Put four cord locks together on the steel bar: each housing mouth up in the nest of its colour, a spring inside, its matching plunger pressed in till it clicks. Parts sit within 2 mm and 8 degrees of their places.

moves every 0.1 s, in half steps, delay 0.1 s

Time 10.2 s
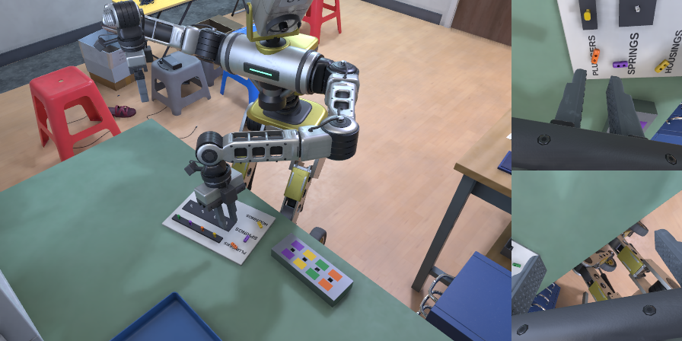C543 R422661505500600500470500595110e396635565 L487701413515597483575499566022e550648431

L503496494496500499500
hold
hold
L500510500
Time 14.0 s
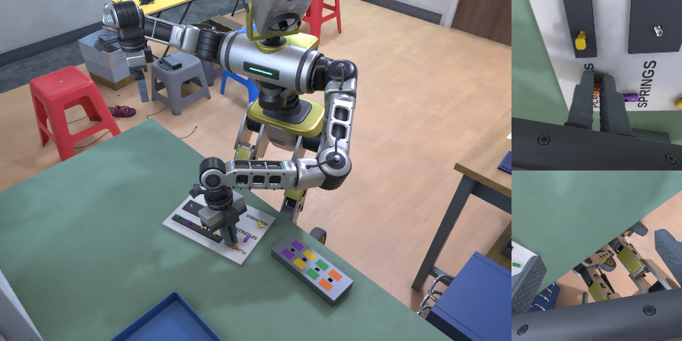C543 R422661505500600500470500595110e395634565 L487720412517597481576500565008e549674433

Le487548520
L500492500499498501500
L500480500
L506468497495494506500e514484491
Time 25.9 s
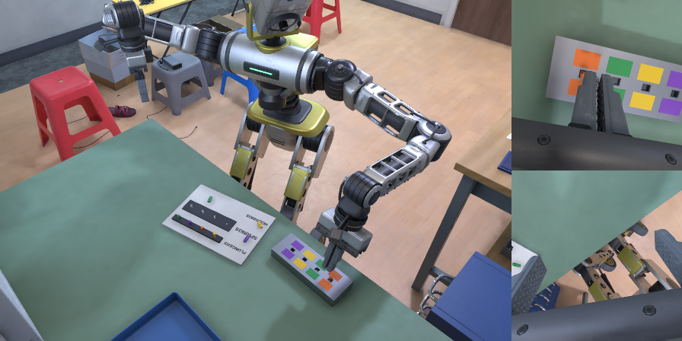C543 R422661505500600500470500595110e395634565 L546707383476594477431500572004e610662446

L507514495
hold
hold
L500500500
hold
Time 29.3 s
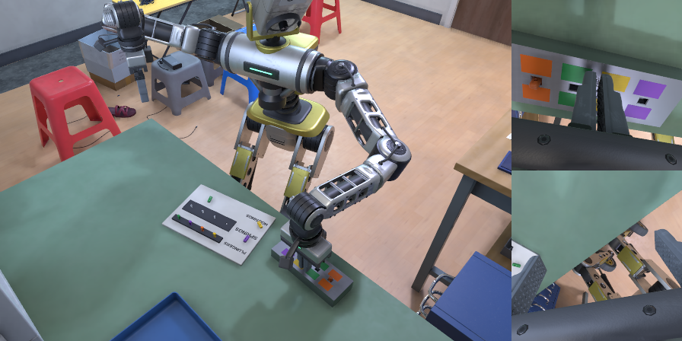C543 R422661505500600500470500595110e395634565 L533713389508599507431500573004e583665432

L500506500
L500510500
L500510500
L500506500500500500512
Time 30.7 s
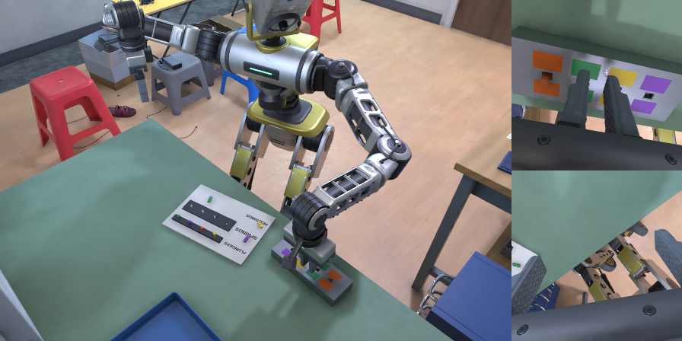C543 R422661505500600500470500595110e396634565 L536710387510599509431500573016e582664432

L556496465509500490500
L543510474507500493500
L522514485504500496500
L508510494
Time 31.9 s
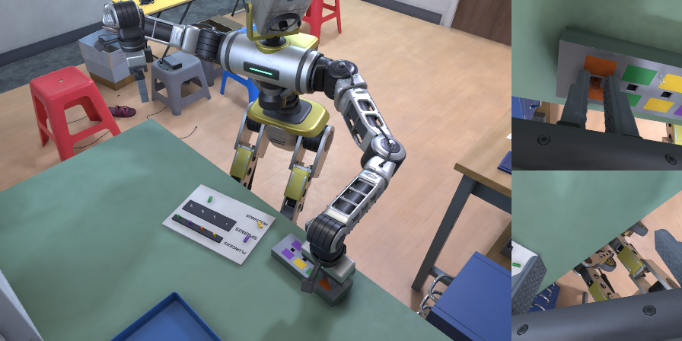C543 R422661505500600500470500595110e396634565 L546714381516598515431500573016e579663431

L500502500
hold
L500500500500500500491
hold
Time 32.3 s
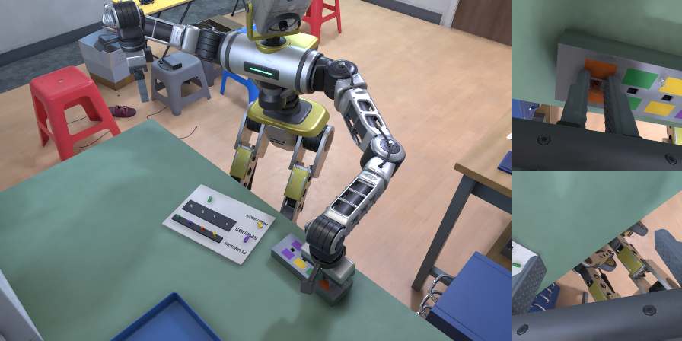C543 R422661505500600500470500595110e396634565 L546714380516598515431500573014e578664431

hold
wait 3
L500486500
L500474500
L503472500495502512500
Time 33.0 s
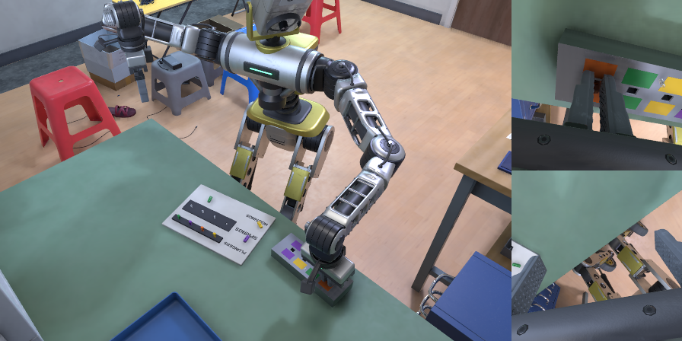C543 R422661505500600500470500595110e396634565 L546714380516597515431500573008e578663431

L503480500490504523500
L506488500486506530500
L504494498483506533500
L506496497483506533500
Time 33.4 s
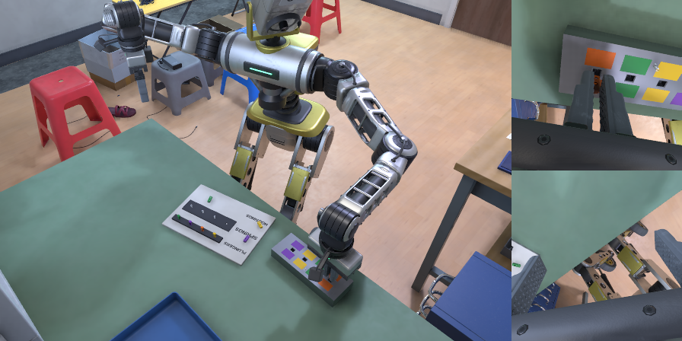C543 R422661505500600500470500595110e396634565 L546709380503600508434495575008e587663433

L506498497482506535500
L506498497482508535500
L507498498482508535500
L507498498480506533500
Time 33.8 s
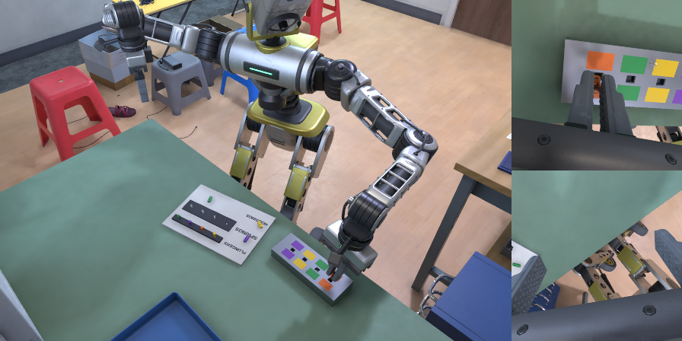C543 R422661505500600500470500595110e396634565 L547708380478597496439489579008e602664440

L507500498480506533500
L507500498479506535500
L506500497478506534500
L506500497479504532500
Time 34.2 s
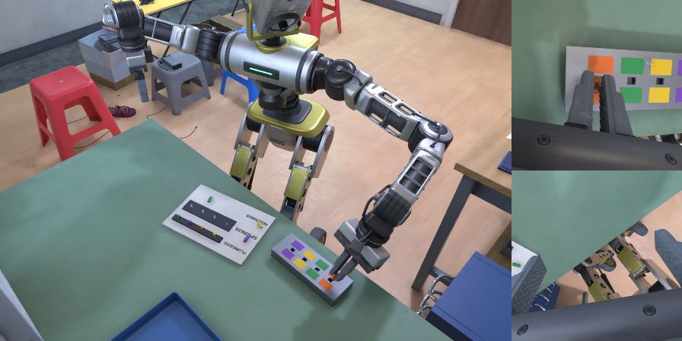C543 R422661505500600500470500595110e395634565 L549708379454587484446487583008e613664449

L507502498479504532500
L507502498478504534500
L506502497476504532500
L506502497476504532500
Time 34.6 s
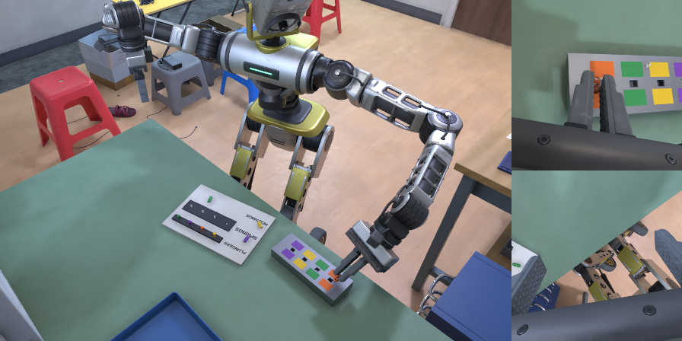C543 R422661505500600500470500595110e395634565 L550708379434570473452488587008e621661457

L506502497476504532500
L506504497475502531500
L506504497475502531500
L504504498476502529500
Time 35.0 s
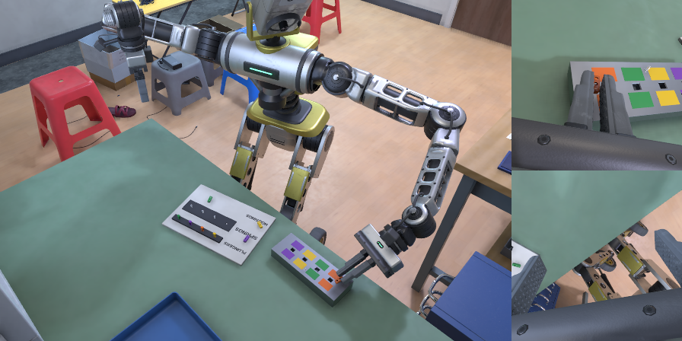C543 R422661505500600500470500595110e395634565 L551709378419547464456493590008e624660460

L501504499479500526500
L501502499483500519500
L501502499488500513500
hold
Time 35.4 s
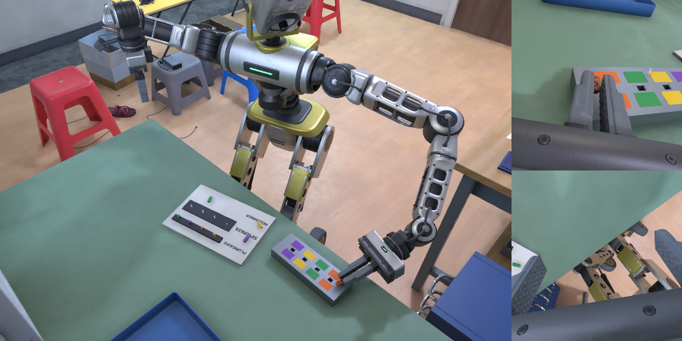C543 R422661505500600500470500595110e396634565 L552710378413526459457499590008e624663461

hold
L499500501
hold
L500502500
L500506500
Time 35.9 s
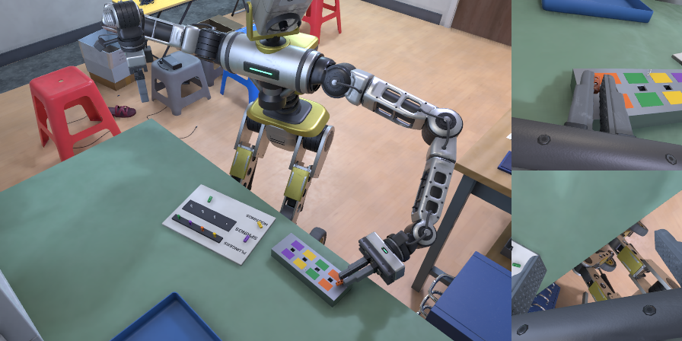C543 R422661505500600500470500595110e396634565 L552711378412522458457500590008e624664461

L500510500
L500510500
L500506500500500500510
L500504500
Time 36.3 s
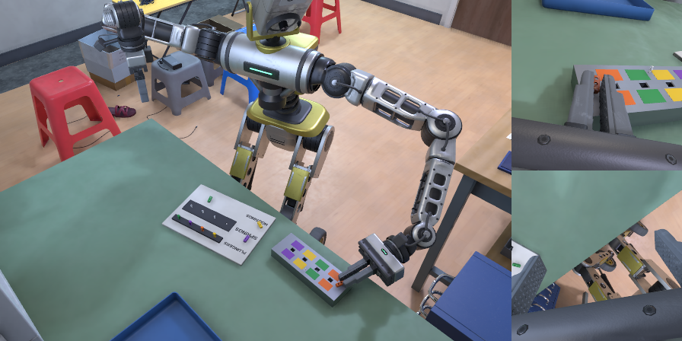C543 R422661505500600500470500595110e396634565 L552712378412522458457500590008e623665460

hold
hold
hold
hold
L500490500501500499500
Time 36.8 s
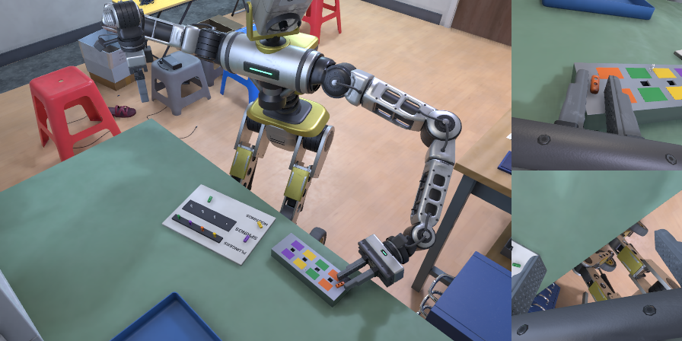C543 R422661505500600500470500595110e396634565 L552713378412522458457500590018e623666460

L500482500501500496500
L500484500506500487500
L497494500512500475500
L497496500515500468500
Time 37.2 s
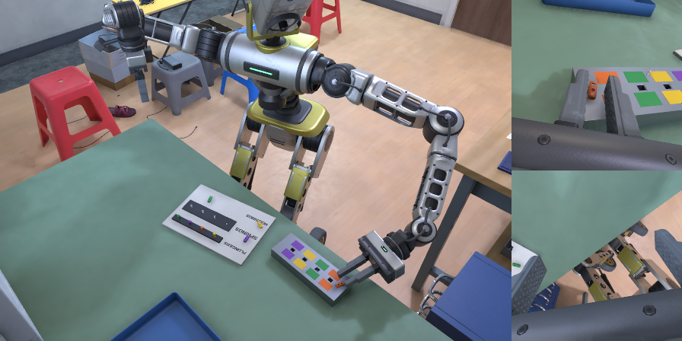C543 R422661505500600500470500595110e396634565 L552710378414530459457500590018e624663461

L497498500517500467500
L499498499518500465500
L499500499517500464500
L499502499517500464500
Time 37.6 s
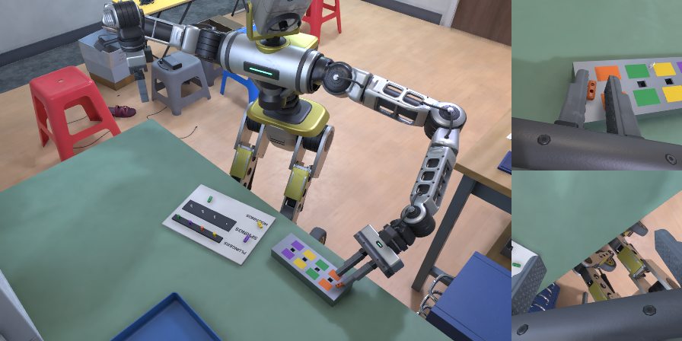C543 R422661505500600500470500595110e395634565 L552709378424555465458500591018e624660460

L499502499517498464500
L498502496518498462500
L498502496518500462500
L498502496518500465500
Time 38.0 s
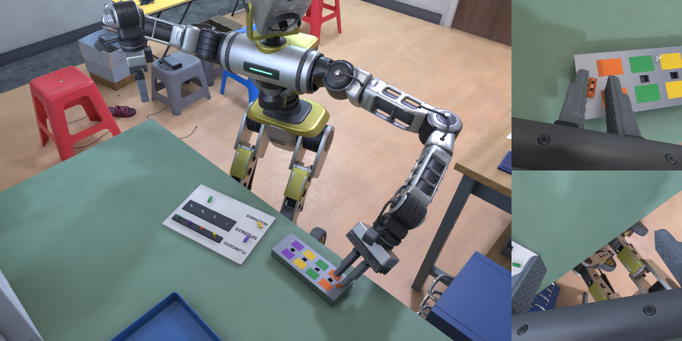C543 R422661505500600500470500595110e395634565 L551710378442577473458500591018e620662456

L499502499518498465500e460506461
L499500499517498464500
L499500499517500464500
L497502500517500464500
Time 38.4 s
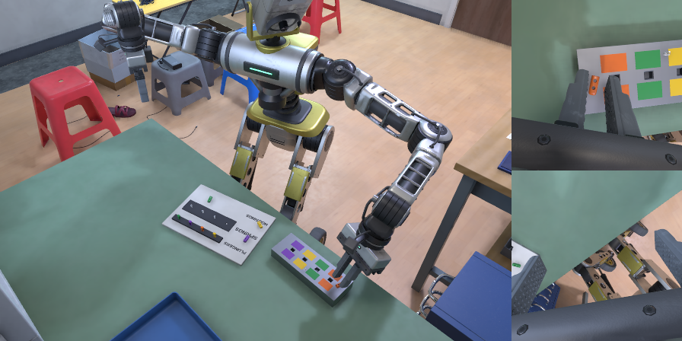C543 R422661505500600500470500595110e395634565 L551709377464592483457500590018e612664447

L497502500517500464500
L499502499517500464500
L499504499517500467500
L497504500517500467500
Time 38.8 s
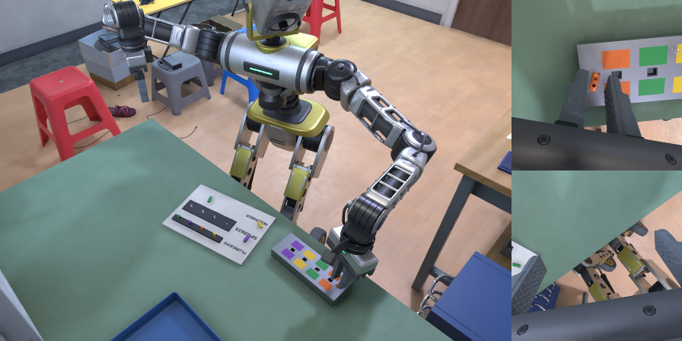C543 R422661505500600500470500595110e396634565 L550710377490599495457500590018e599664439

L497504500517500464500
L499502499515502465500
L499502499514500470500
L500502500510500480500
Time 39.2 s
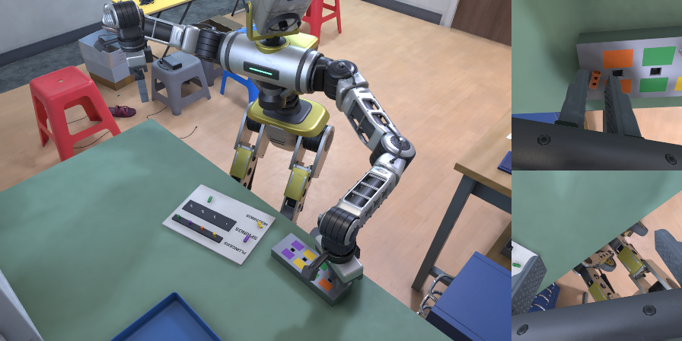C543 R422661505500600500470500595110e396634565 L550711377515599507457500590018e584663432

L500502500506500487500
hold
hold
hold
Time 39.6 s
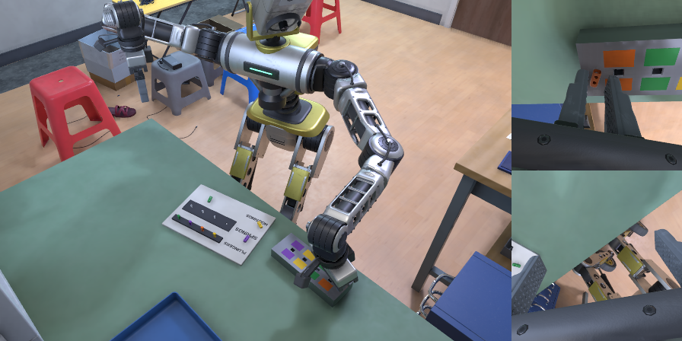C543 R422661505500600500470500595110e396634565 L550711377523597511457500590018e577662431

L500508500
L500518500
L500520500
L499514499
hold
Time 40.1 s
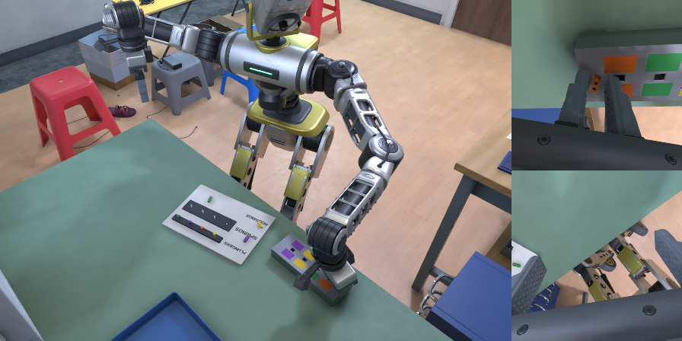C543 R422661505500600500470500595110e395634565 L550714377523597511457500590018e577663431

L500502500
L500500500500500500489
L500500500
hold
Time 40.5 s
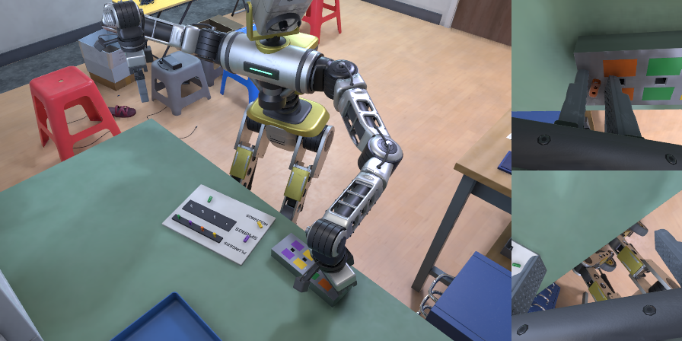C543 R422661505500600500470500595110e395634565 L550715377523597511457500590011e577663431

hold
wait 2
L500488500
L500478500499500501500
L500478500489498509500
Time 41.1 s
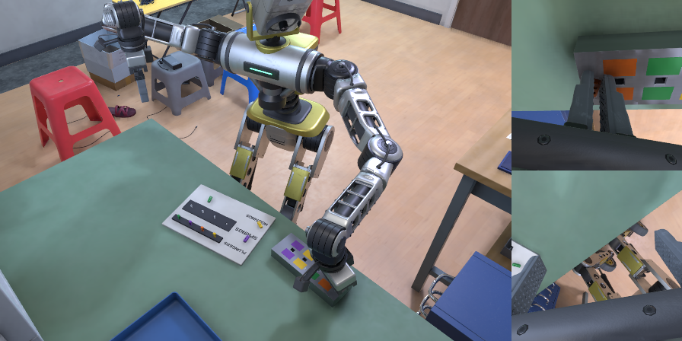C543 R422661505500600500470500595110e395634565 L550714377523597511457500590008e577663431

L500488500481496518500
L501492501477494525500
L499492501474494528500
L500492503473494530500
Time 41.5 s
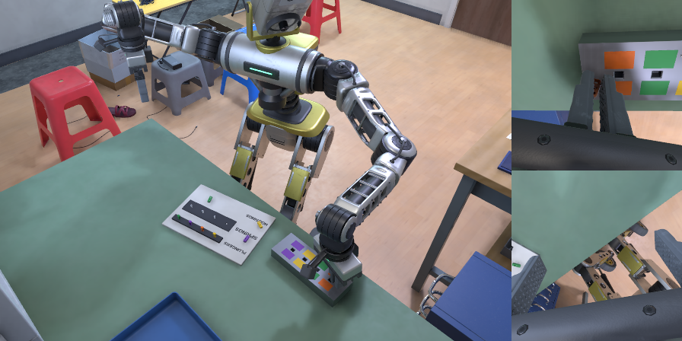C543 R422661505500600500470500595110e396634565 L550710377511599500454505589008e587663433

L500492503475494531500
L499492501476494529500
L497494503476494529500
L497494503477494531500
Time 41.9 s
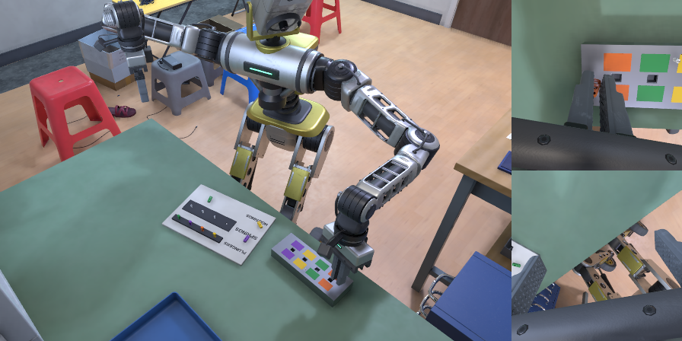C543 R422661505500600500470500595110e395634565 L549708377490598481449511585008e603664441

L499494504477494531500
L497494503477494531500
L496494504476494532500
L497496506478496534500
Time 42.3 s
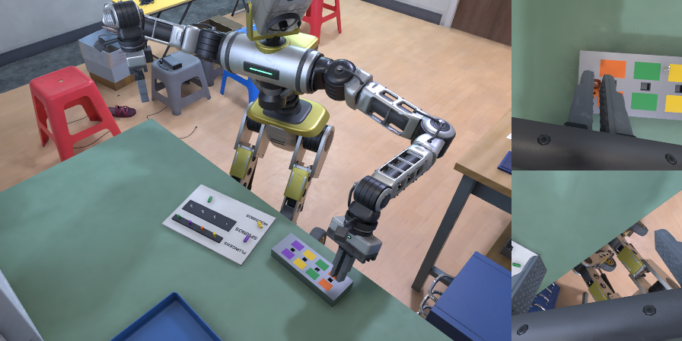C543 R422661505500600500470500595110e395634565 L549707378470588464442513580008e615662450

L497496506479496532500
L496496504479496532500
L495498506478498534500
L495498506479498535500
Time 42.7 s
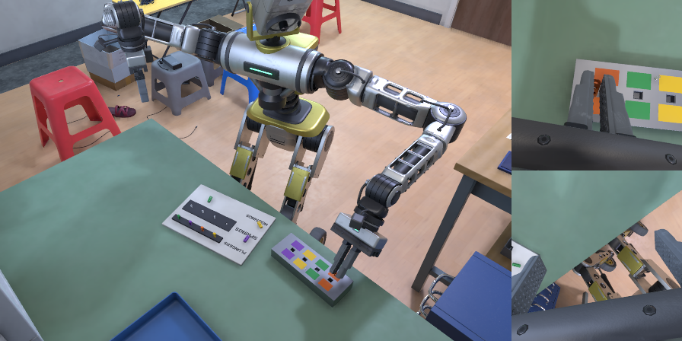C543 R422661505500600500470500595110e395634565 L548706379453572450436511576008e623658459

L495498506480498533500
L496500504480498533500
L495500506479500535500
L496502504480498533500
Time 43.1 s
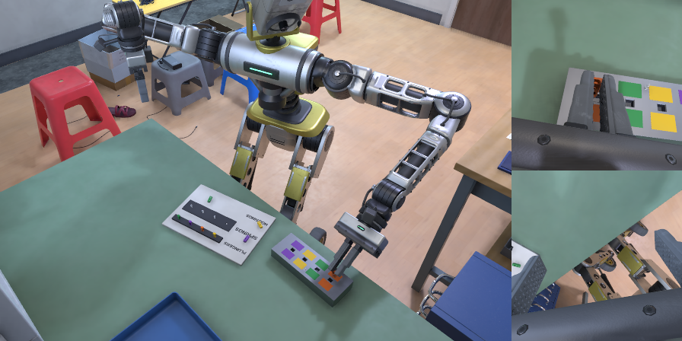C543 R422661505500600500470500595110e395634565 L547706380438550440433506574008e627654464

L497502503483498528500
L497504503487500520500
L497504503492502515500
L499502501
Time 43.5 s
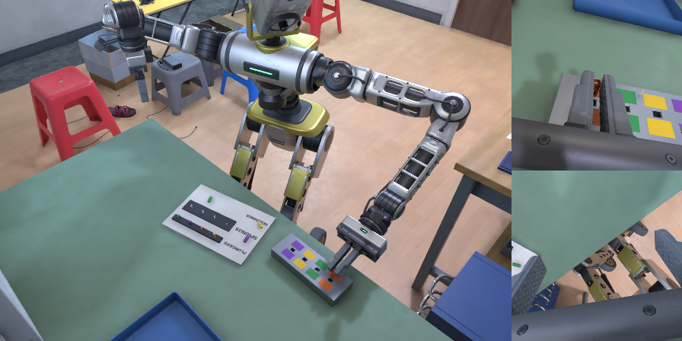C543 R422661505500600500470500595110e395634565 L547707381431529434431501573008e627655464

L500500500499500501500
L500500500
hold
L500502500
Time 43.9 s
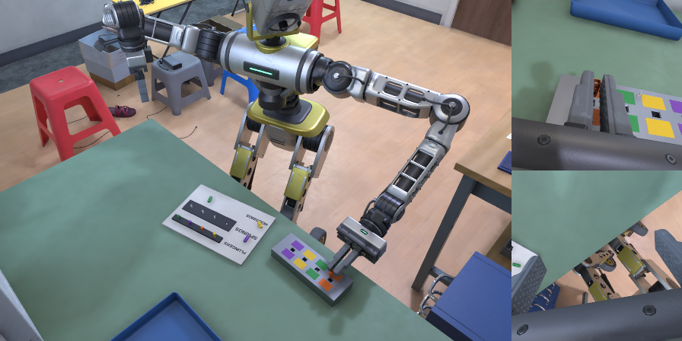C543 R422661505500600500470500595110e395634565 L547707382429526434432500573008e627655464

L500508500
L500516500500498500500
L500518500
L500514500
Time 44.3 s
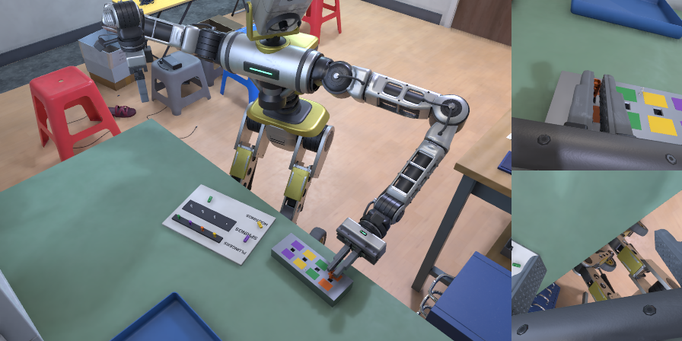C543 R422661505500600500470500595110e395634565 L547709382430526434431500573008e626656463

L500512500
L500512500
L500510500
hold
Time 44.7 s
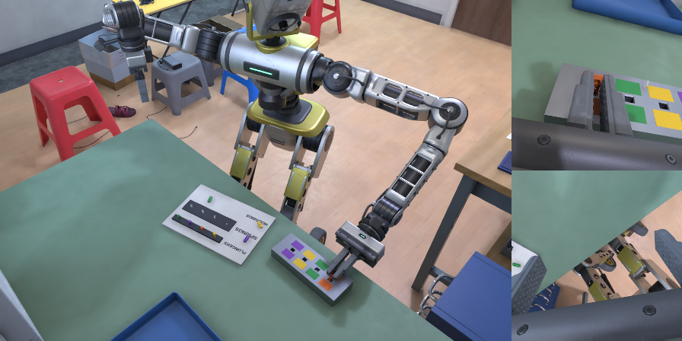C543 R422661505500600500470500595110e396634565 L547712382430526433431500573008e626658463

hold
hold
L500500500500500500514
hold
hold
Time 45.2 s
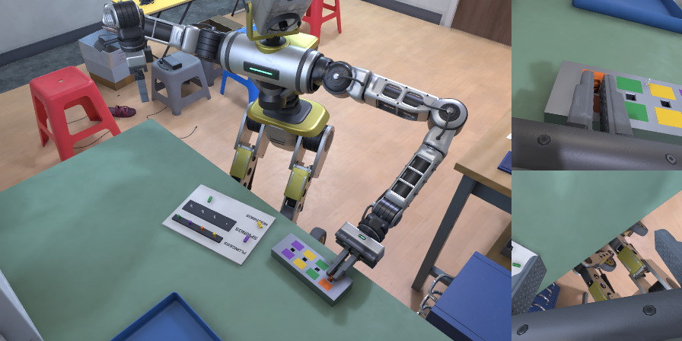C543 R422661505500600500470500595110e395634565 L547712382430526433431500573015e626658462

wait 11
Le500502500
Le500502500
Le499500501
Le500500500
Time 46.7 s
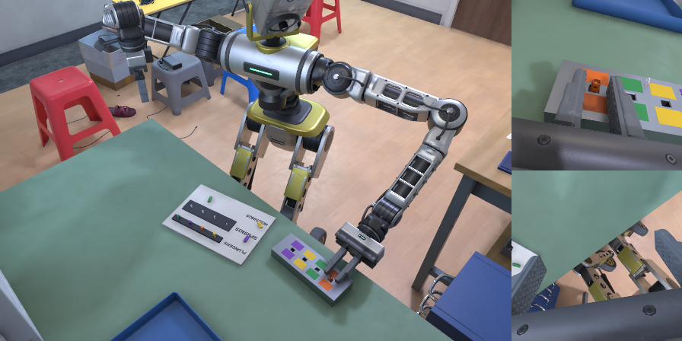C543 R422661505500600500470500595110e396634565 L547713382430526433431500573022e626658462

Le499500501
Le500502500
Le499500501
Le508530518
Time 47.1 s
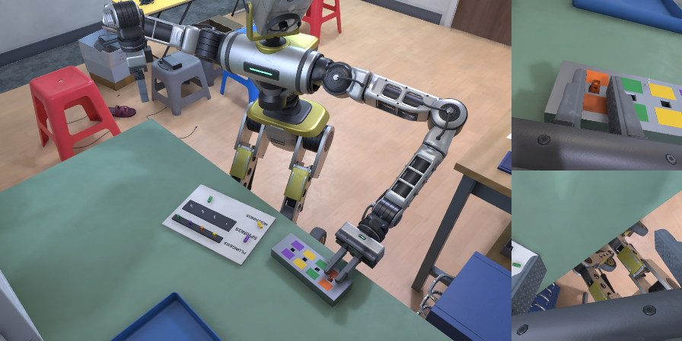C543 R422661505500600500470500595110e396634565 L547712382430526433431500573022e626658462

Le508540521
Le511548529
L514498497e514548535
L518490498e516540536
